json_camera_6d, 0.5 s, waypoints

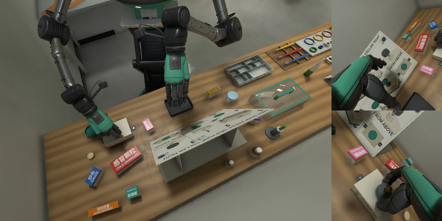R -237 84 684, 3 45 89, 71 62 -34, 51, tips 15 14 125, 24 79 125, 6 79 126, -10 41 61, -21 40 56. L 20 -74 544, 4 45 89, 0 -89 45, 96, tips 15 12 123, 21 -106 124, 4 -106 125, -13 -107 122, -28 -104 102. Base. Camera 1517, -4 -46 -89
{"right": {"position": [-0.237, 0.084, 0.684], "rotation": [0.708, -0.642, 0.295, 0.706, 0.623, -0.338], "gripper": 0.051, "thumb": [0.015, 0.014, 0.125], "index": [0.024, 0.079, 0.125], "middle": [0.006, 0.079, 0.126], "ring": [-0.010, 0.041, 0.061], "little": [-0.021, 0.040, 0.056]}, "left": {"position": [0.020, -0.074, 0.544], "rotation": [-0.999, 0.021, 0.040, -0.001, -0.892, 0.451], "gripper": 0.096, "thumb": [0.015, 0.012, 0.123], "index": [0.021, -0.106, 0.124], "middle": [0.004, -0.106, 0.125], "ring": [-0.013, -0.107, 0.122], "little": [-0.028, -0.104, 0.102]}, "base": [0.000, 0.000, 0.000]}

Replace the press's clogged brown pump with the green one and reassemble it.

{"right": {"position": [-0.236, 0.083, 0.685], "rotation": [0.977, 0.168, -0.129, -0.209, 0.873, -0.442], "gripper": 0.050, "thumb": [0.015, 0.015, 0.125], "index": [0.024, 0.079, 0.126], "middle": [0.007, 0.079, 0.126], "ring": [-0.010, 0.039, 0.065], "little": [-0.021, 0.039, 0.059]}, "left": {"position": [0.020, -0.073, 0.544], "rotation": [-0.999, 0.021, 0.040, -0.001, -0.893, 0.451], "gripper": 0.096, "thumb": [0.015, 0.012, 0.123], "index": [0.021, -0.106, 0.124], "middle": [0.004, -0.106, 0.125], "ring": [-0.013, -0.107, 0.122], "little": [-0.028, -0.104, 0.102]}, "base": [0.000, 0.000, 0.000]}
